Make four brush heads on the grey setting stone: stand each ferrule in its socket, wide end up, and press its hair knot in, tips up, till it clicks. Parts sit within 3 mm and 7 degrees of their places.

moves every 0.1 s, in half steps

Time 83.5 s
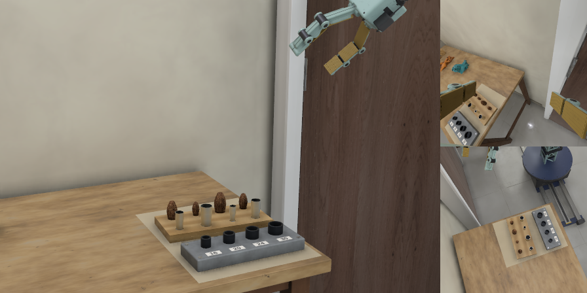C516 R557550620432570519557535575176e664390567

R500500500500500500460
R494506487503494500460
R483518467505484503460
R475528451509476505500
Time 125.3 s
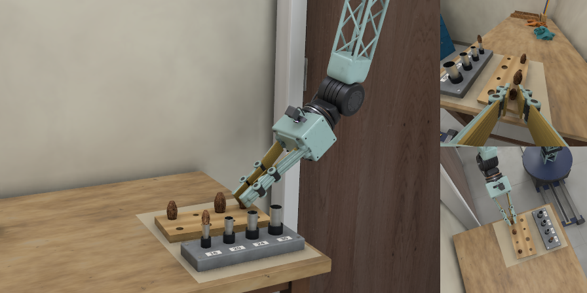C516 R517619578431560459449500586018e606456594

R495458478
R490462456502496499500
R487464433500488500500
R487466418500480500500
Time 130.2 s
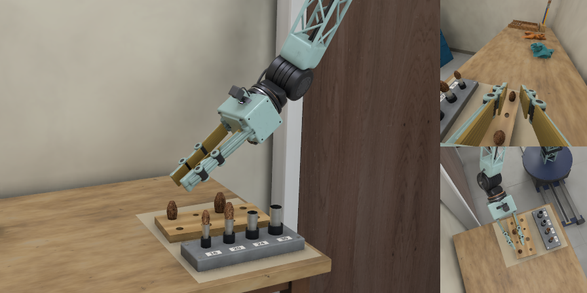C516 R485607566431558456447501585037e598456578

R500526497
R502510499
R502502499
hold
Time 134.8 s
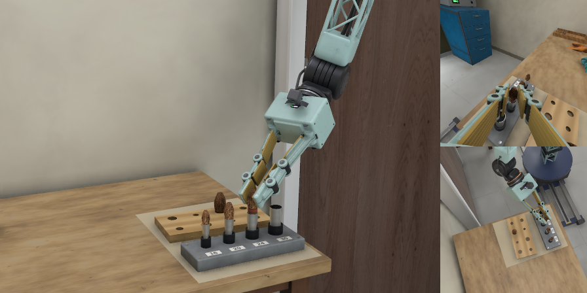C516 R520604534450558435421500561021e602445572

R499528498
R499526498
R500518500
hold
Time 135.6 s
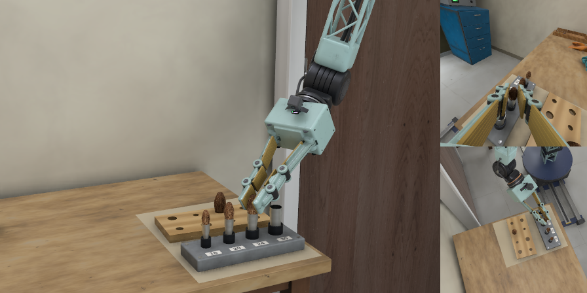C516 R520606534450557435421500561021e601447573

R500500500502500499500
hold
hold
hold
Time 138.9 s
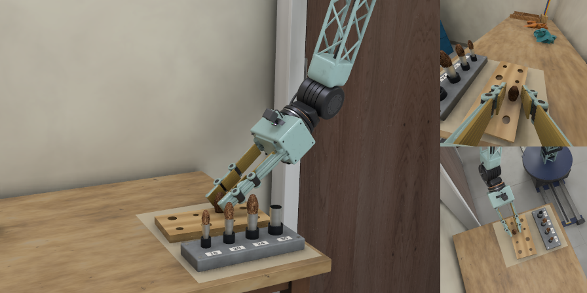C516 R504621573432560459448500586040e600460587

hold
R500498500500500500460
hold
R500500500
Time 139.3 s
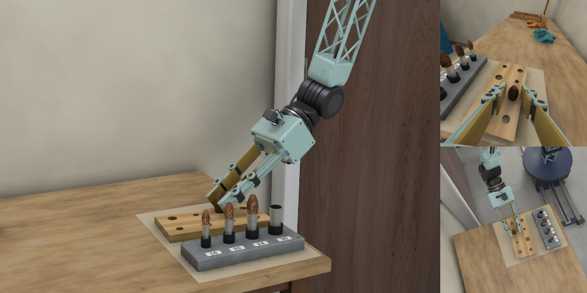C516 R504621573432560459448500586034e600460587

hold
hold
hold
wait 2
R500482500
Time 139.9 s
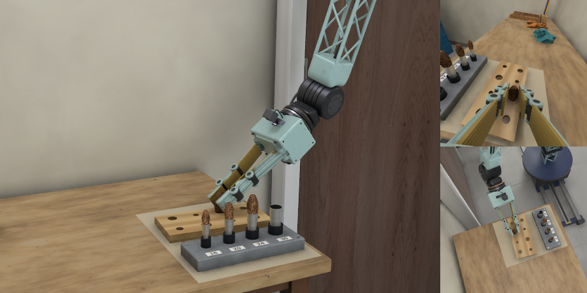C516 R504621573432560459448500586025e600460587

R503464495
R519454479500498500500
R532454461500494500500
R548456442500484500500
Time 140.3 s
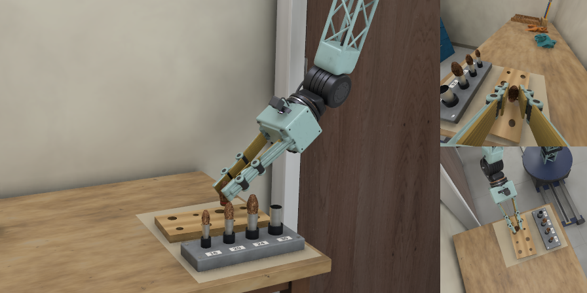C516 R508612569432560459448499585025e604451584

R558460432499474498500
R561464426496470498500
R563466425496468498500
R562468428497468500500
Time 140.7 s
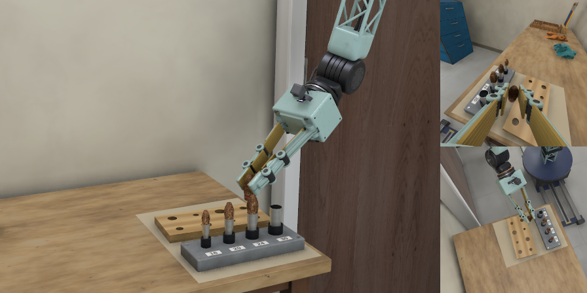C516 R521603553440560447433498574025e608441579

R559470433496470498500
R545476448496476498500
R532484463496482498500
R516494482
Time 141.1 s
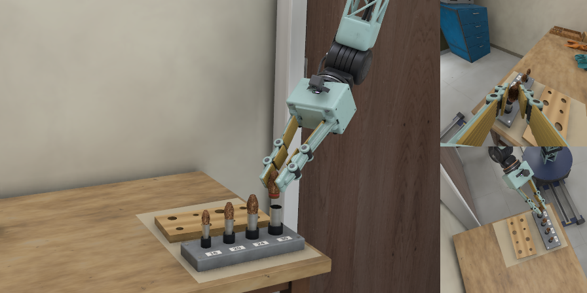C516 R532597541450560438422499563025e611436576

hold
R500500500500498500500
R500500500
R500502500
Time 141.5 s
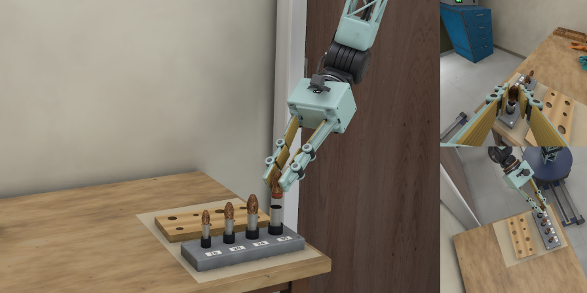C516 R532597541451560436421500561025e610436576

R497516500
R497530500
R499536498
R500532500
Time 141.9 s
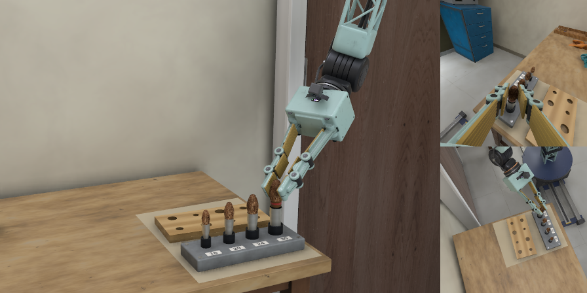C516 R532603540451560436421500561025e608441577

R500528500
R499526498
R502518499
hold
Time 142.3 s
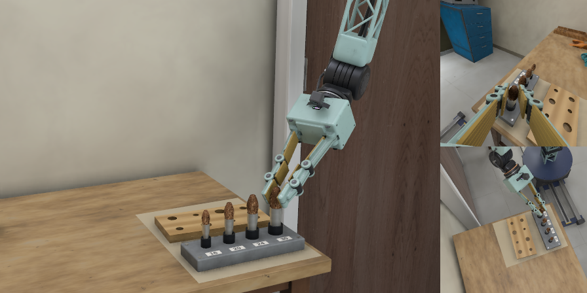C516 R532606540450559436421499561025e606444579

hold
R499508498
R499502498500500497512
R499500498
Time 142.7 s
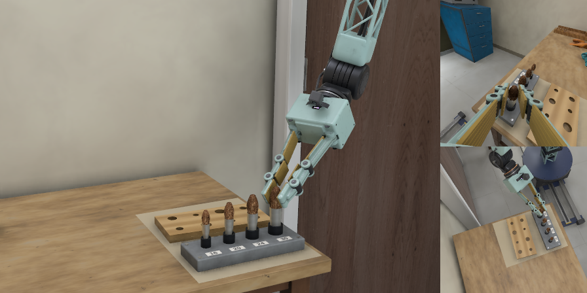C516 R532606540451559436421500561025e606443579

hold
hold
hold
hold
hold
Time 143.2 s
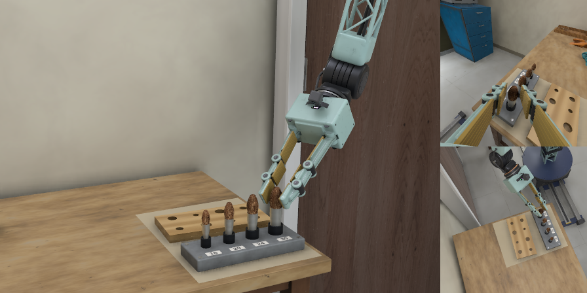C516 R532606540451559436421500561037e606443578

hold
R505480506
R511456514500500500507
R523438528
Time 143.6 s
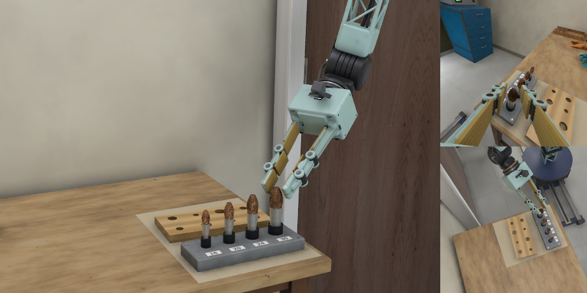C516 R534599542451559436421500561041e609439578

R530434540500500500539
R541446557
R549464563500498500537
R540480555
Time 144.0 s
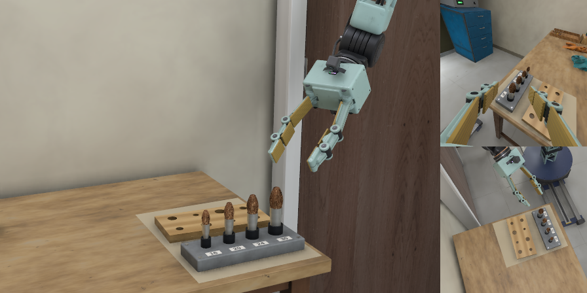C516 R543589555450559437421499562088e621429584

R528488537499498498500
R514496517
hold
R500500500
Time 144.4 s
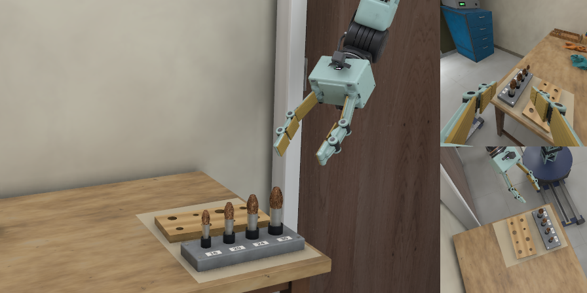C516 R546587558451559437421500561090e624427587

hold
hold
hold
hold
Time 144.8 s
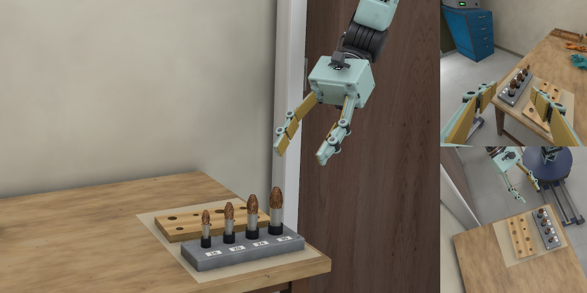C516 R546587558451560436421500561090e624428587

hold
hold
hold
hold
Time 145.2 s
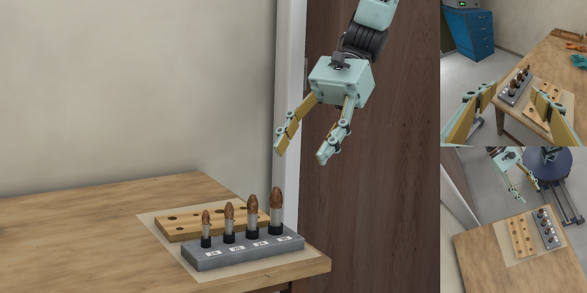C516 R546587558451560436421500561090e624428587

done
